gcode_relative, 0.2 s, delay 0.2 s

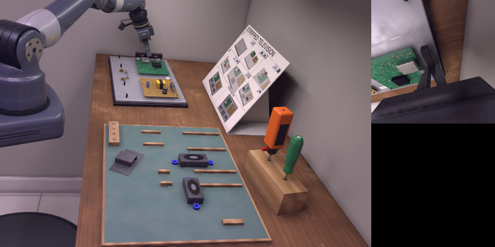R 669 395 55, 32 -11 -94, 33 95 0, 15. Base. Camera -112 -1053 635, 51 71 -48, 85 -51 14

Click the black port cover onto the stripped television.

G91 G1 X-0.9 Y-0.6 Z-6.2 A0.0 B0.0 C0.0 S0.0
